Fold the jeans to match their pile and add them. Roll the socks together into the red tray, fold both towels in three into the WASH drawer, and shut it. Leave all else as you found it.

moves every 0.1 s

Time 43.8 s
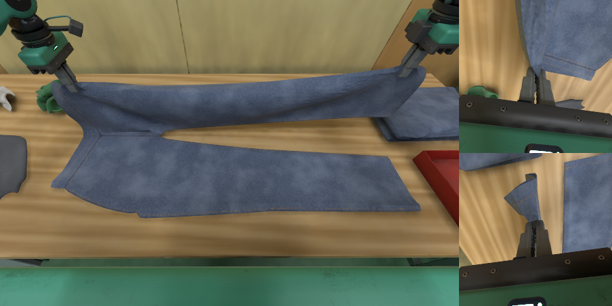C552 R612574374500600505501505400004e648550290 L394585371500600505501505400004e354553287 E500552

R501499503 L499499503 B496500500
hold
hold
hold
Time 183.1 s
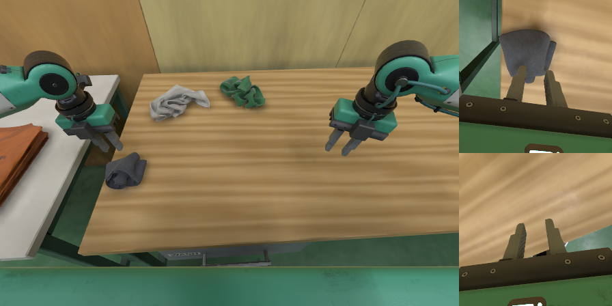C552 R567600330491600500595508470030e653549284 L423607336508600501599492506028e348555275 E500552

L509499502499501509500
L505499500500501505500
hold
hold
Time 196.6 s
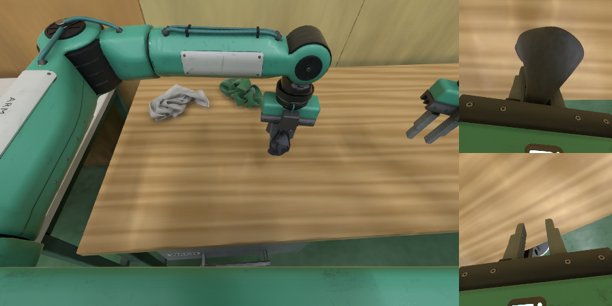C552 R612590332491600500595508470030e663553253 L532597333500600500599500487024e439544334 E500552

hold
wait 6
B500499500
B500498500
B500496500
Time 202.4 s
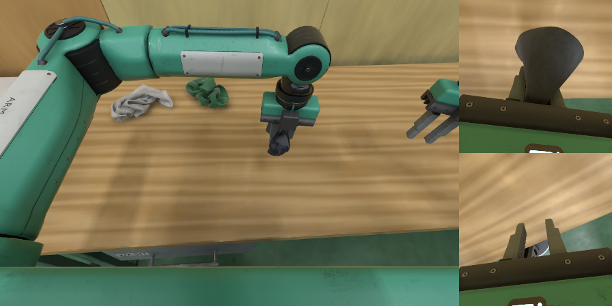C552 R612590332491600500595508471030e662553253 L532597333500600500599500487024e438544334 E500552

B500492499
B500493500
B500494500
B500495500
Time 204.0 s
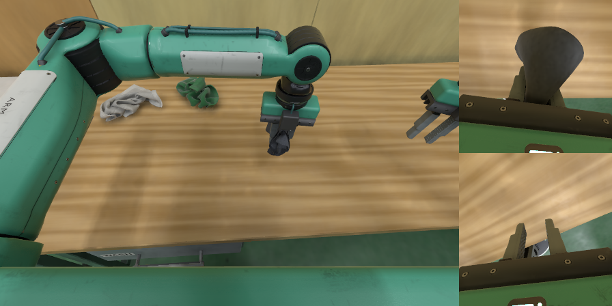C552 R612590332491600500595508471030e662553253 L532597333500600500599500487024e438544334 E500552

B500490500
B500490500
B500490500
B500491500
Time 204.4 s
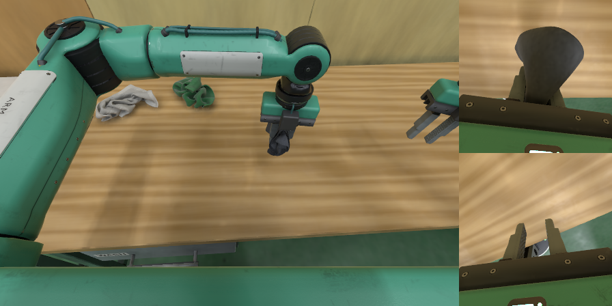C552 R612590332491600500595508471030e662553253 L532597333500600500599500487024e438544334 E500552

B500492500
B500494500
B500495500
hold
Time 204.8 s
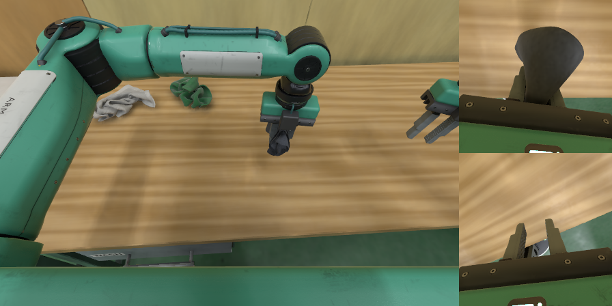C552 R612590332491600500595508471030e662553253 L532597333500600500599500487024e438544334 E500552

hold
B500499500
B500498500
B500496500
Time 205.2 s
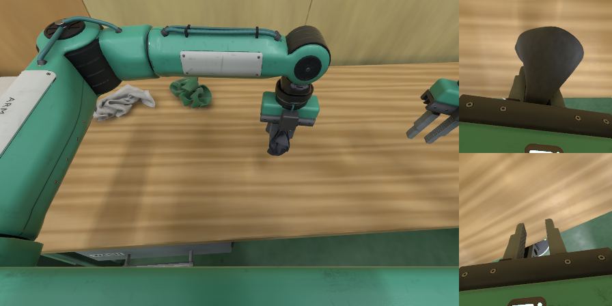C552 R612589332491600500595508471030e663553253 L532597333500600500599500487024e439544334 E500552

B500494500
B501493500
B501492500
B500491500
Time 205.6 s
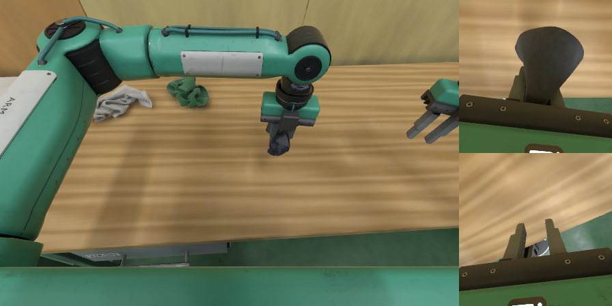C552 R612590332491600500595508471030e662553253 L532597333500600500599500487024e438544334 E500552

B500490500
B500490500
B500489500
B500489500
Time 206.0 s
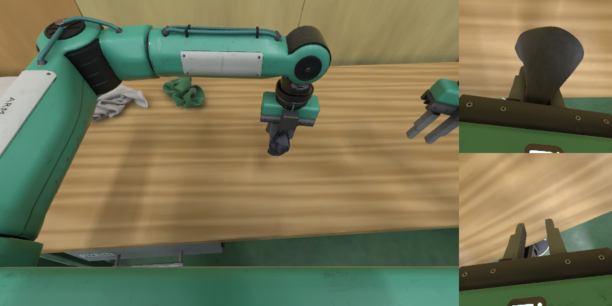C552 R612590332491600500595508471030e662553253 L532597333500600500599500487024e438544334 E500552

B500490500
B500491500
B500492500
B500493500
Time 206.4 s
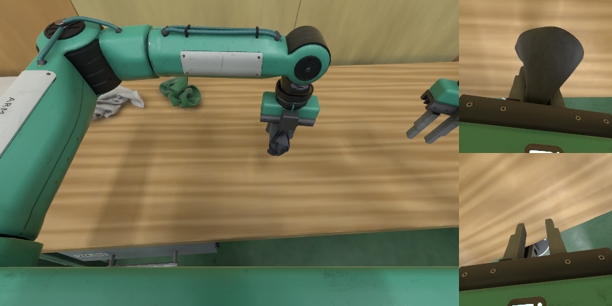C552 R612590332491600500595508471030e662553253 L532597333500600500599500487024e438544334 E500552

B500494500
B500495500
hold
B500499500
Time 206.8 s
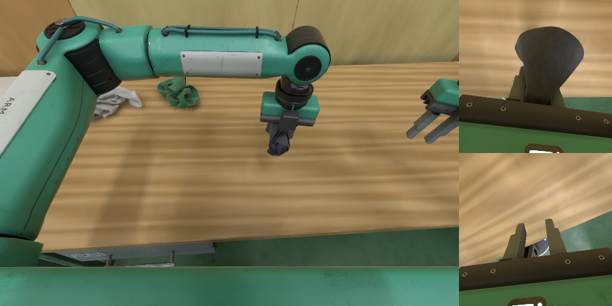C552 R612590332491600500595508471030e662553253 L532597333500600500599500487024e438544334 E500552

B500499500
B500497500
B500496500
B500495500
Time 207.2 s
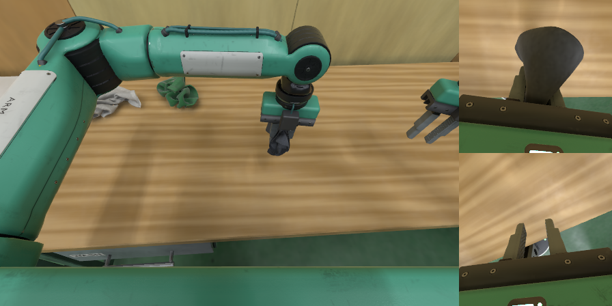C552 R612590332491600500595508471030e662553253 L532597333500600500599500487024e438544334 E500552

B500493500
B500492500
B500491500
B500490500
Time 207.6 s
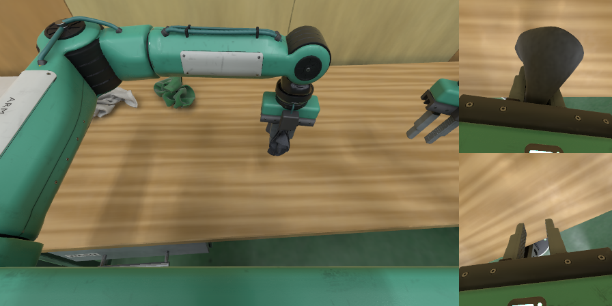C552 R612590332491600500595508471030e662553253 L532597333500600500599500487024e438544334 E500552

B500489500
B500489500
B500490500
B500490500
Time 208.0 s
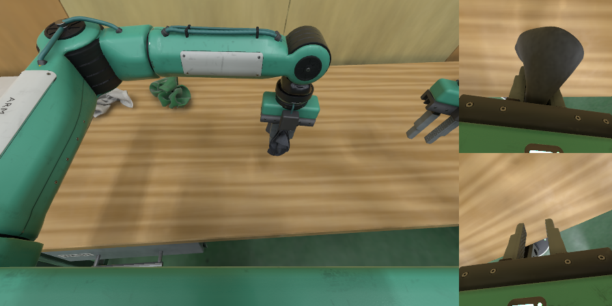C552 R612590332491600500595508471030e662553253 L532597333500600500599500487024e438544334 E500552

B500491500
B500491500
B500492499
B500493500
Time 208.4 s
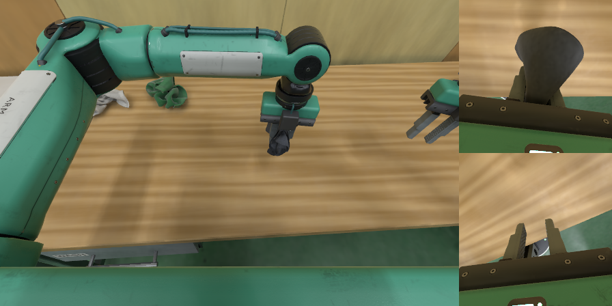C552 R612590332491600500595508471030e663553253 L532597333500600500599500487024e439544334 E500552

B500495500
B500497500
B500498500
hold
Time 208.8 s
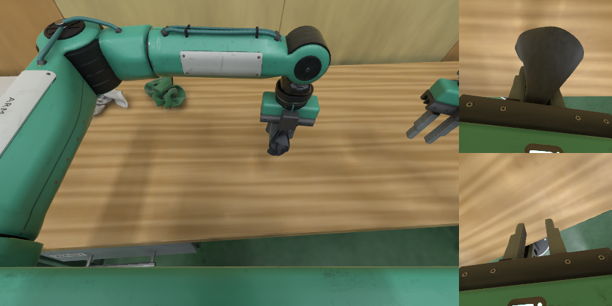C552 R612590332491600500595508471030e663553253 L532597333500600500599500487024e439544334 E500552

B500498500
B500497500
B500495500
B500494500
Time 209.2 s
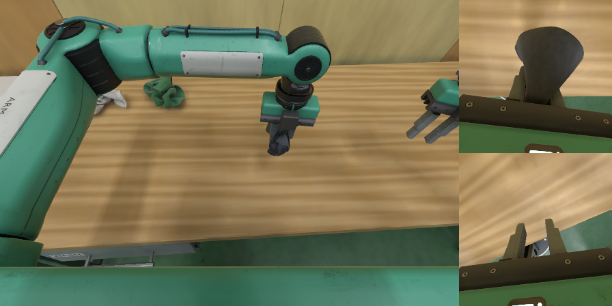C552 R612590332491600500595508471030e662553253 L532597333500600500599500487024e438544334 E500552

B500493500
B500491500
B500490500
B500490500
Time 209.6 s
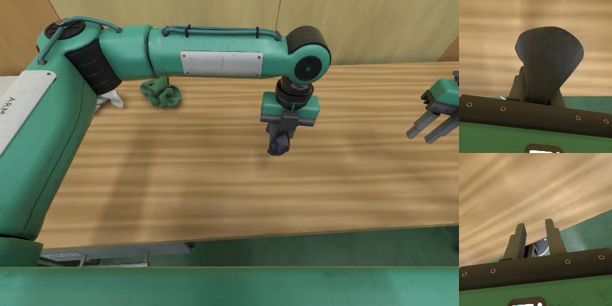C552 R612590332491600500595508471030e662553253 L532597333500600500599500487024e438544334 E500552

B500490500
B501490500
B501490500
B500490500
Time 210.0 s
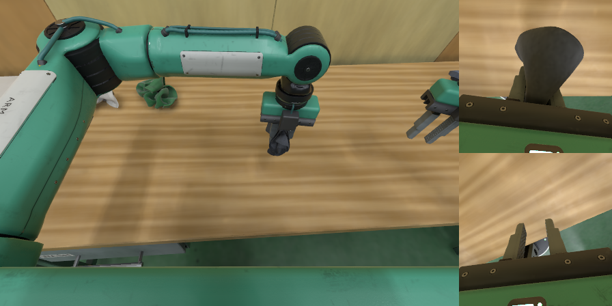C552 R612590332491600500595508471030e662553253 L532597333500600500599500487024e438544334 E500552

B500491500
B500492500
B500493500
B500495500
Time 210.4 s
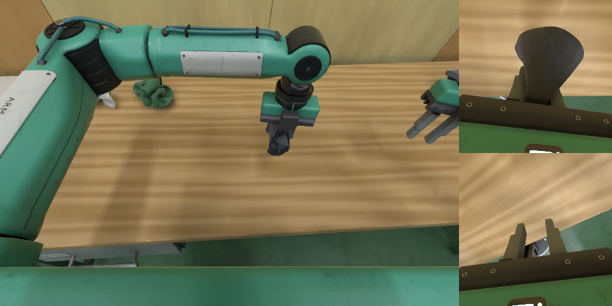C552 R612590332491600500595508471030e662553253 L532597333500600500599500487024e438544334 E500552

B500497500
hold
B500499500
B500498500
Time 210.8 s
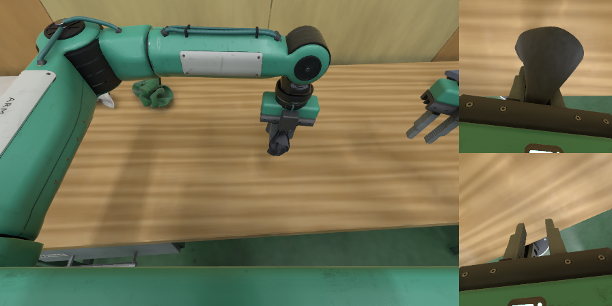C552 R612590332491600500595508471030e663553253 L532597333500600500599500487024e439544334 E500552

B500496500
B500495500
B500494500
B500492500
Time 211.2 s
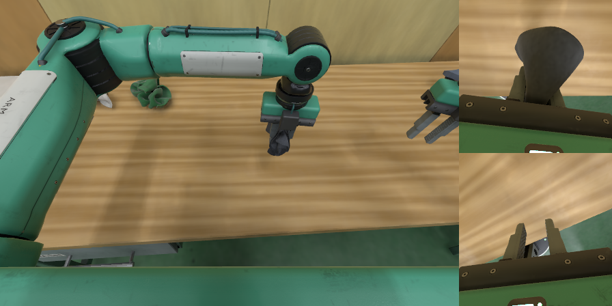C552 R612590332491600500595508471030e662553253 L532597333500600500599500487024e438544334 E500552

B500491500
B500490500
B500490500
B500489500
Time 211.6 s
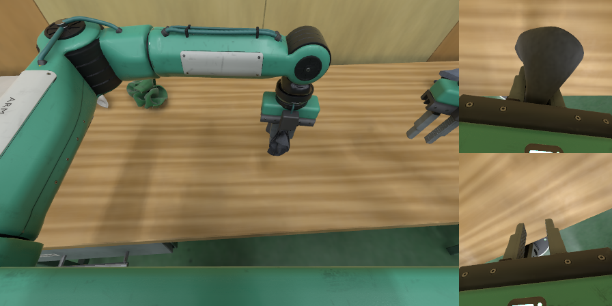C552 R612590332491600500595508471030e663553253 L532597333500600500599500487024e439544334 E500552

B500490500
B500490500
B500491500
B500491500
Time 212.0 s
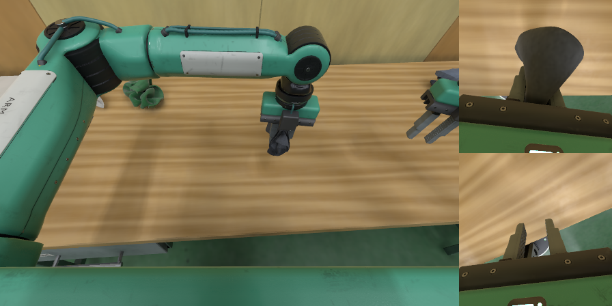C552 R612590332491600500595508471030e662553253 L532597333500600500599500487024e438544334 E500552

B500492500
B500493500
B500495500
B500497500
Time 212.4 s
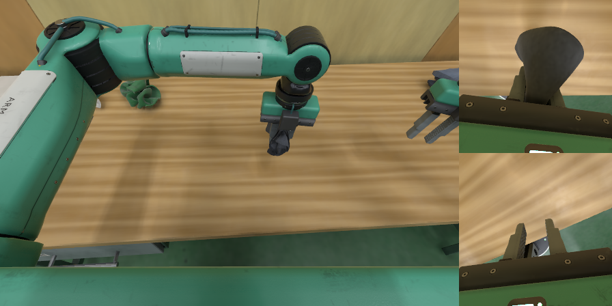C552 R612590332491600500595508471030e662553253 L532597333500600500599500487024e438544334 E500552

hold
hold
B500499500
hold
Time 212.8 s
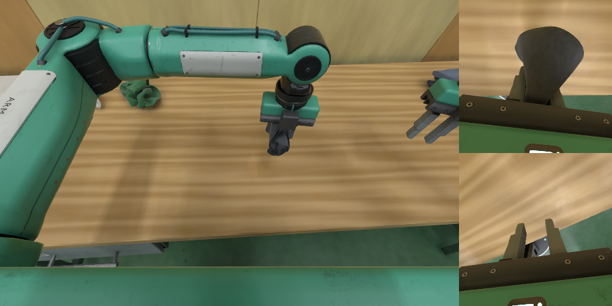C552 R612589332491600500595508471030e663553253 L532597333500600500599500487024e439544334 E500552

hold
B500499500
B500498500
B500497500
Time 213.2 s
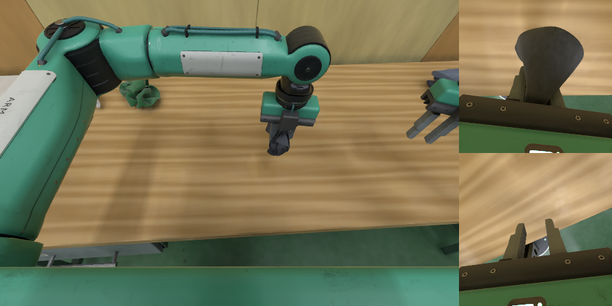C552 R612590332491600500595508471030e663553253 L532597333500600500599500487024e439544334 E500552

B500497500
B500497500
B500497500
B500497500
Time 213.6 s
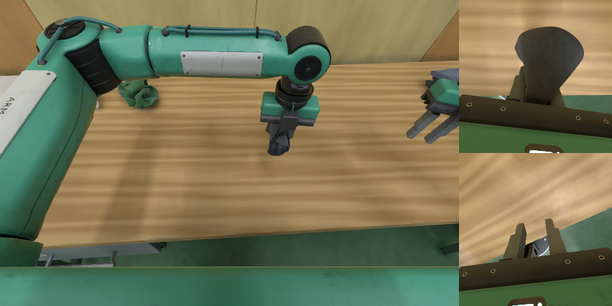C552 R612590332491600500595508471030e662553253 L532597333500600500599500487024e439544334 E500552

B500496500
B500495500
B500495500
B500495500
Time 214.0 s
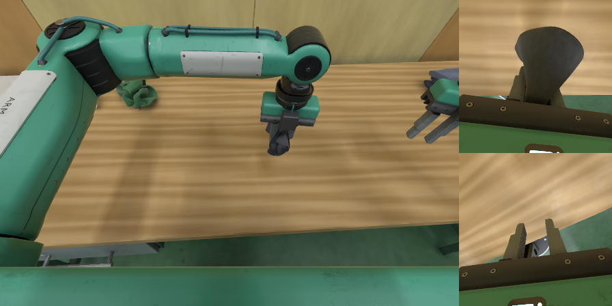C552 R612590332491600500595508471030e663553253 L532597333500600500599500487024e439544334 E500552

B500495499
B500495500
B500494500
B500493500
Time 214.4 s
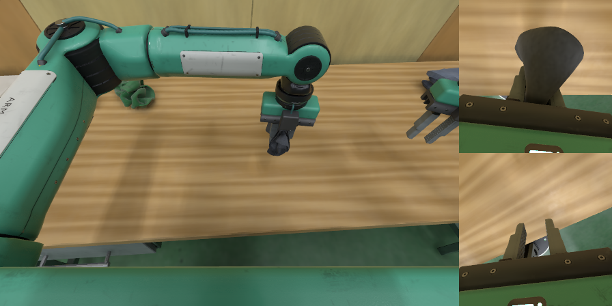C552 R612590332491600500595508471030e662553253 L532597333500600500599500487024e438544334 E500552

B501493500
B501493500
B500493500
B500493500
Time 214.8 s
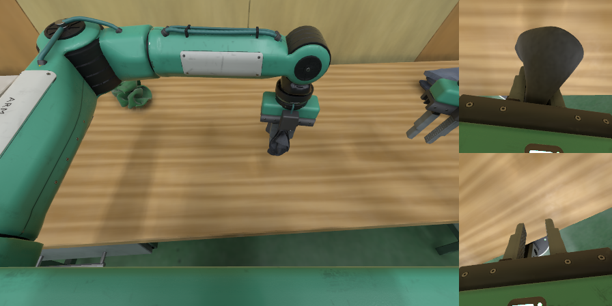C552 R612590332491600500595508471030e663553253 L532597333500600500599500487024e439544334 E500552

B500492500
B500492500
B500491500
B500491500
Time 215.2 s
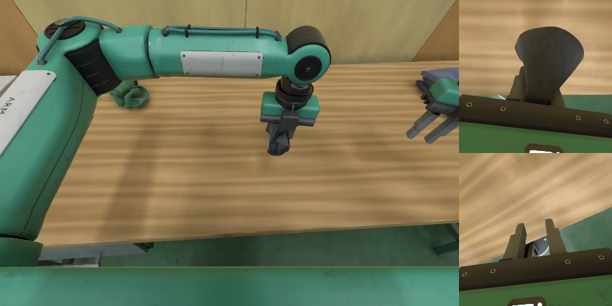C552 R612590332491600500595508471030e662553253 L532597333500600500599500487024e438544334 E500552

B500490500
B500491500
B500490500
B500490500
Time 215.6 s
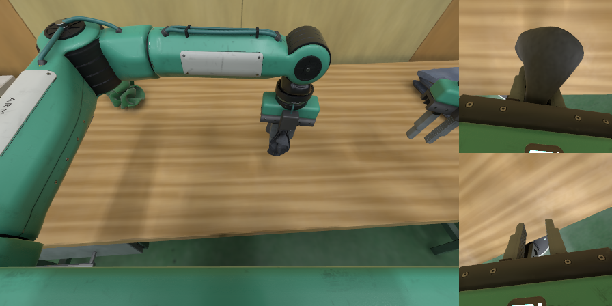C552 R612590332491600500595508471030e663553253 L532597333500600500599500487024e439544334 E500552

B500490500
B500489500
B500489500
B500488500
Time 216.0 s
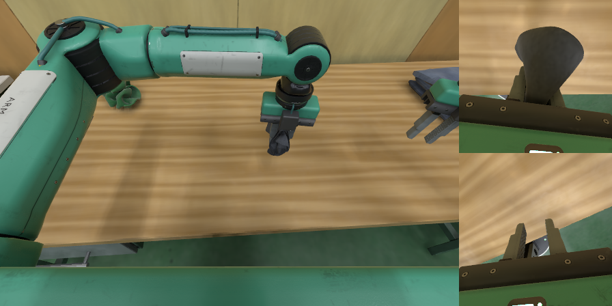C552 R612590332491600500595508471030e663553253 L532597333500600500599500487024e439544334 E500552

B500488500
B500488500
B500488500
B500488500
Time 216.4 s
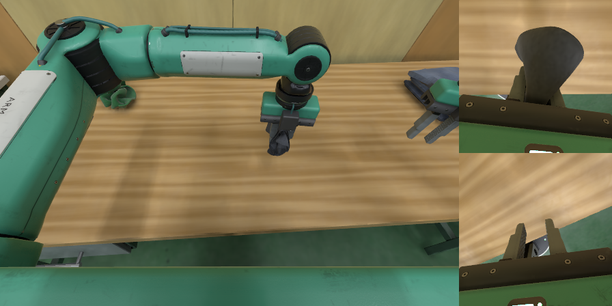C552 R612590332491600500595508471030e663553253 L532597333500600500599500487024e439544334 E500552

B500487500
B500487500
B500487500
B501487500
